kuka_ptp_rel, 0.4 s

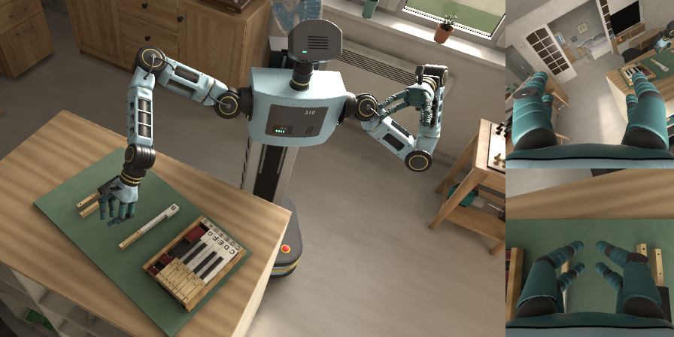R joints 30 118 -47 115 -108 48 -23, 413 -586 99, 43 -41 -81, -69 -72 0, 16, tips 19 -16 131, 19 16 131, -19 16 131, -19 -16 131. L joints 43 49 50 140 -69 97 -92, 279 258 440, 74 -67 -8, -63 -65 -42, 112, tips 19 66 131, 19 -66 131, -19 -66 131, -19 66 131. Torso joints 657. Base. Camera 1108 -342 1184, -63 14 -76, 8 99 12

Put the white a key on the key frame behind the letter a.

R: PTP_REL {A1 3.45, A2 -0.43, A3 -7.76, A4 -13.34, A5 19.42, A6 2.36, A7 -25.44}
R: GRIP(15.8)
L: PTP_REL {A1 -0.03, A2 -0.04, A3 0.00, A4 -0.02, A5 -0.03, A6 0.02, A7 -0.05}
